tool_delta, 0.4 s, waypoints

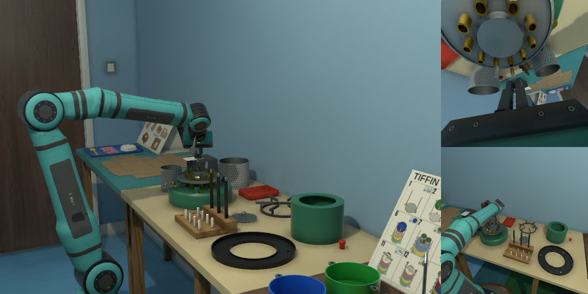R -95 440 2030, -3 76 64, -100 0 -6, 7. Camera 614, 0 20 98, 100 2 0

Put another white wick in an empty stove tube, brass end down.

R504500504500500500493
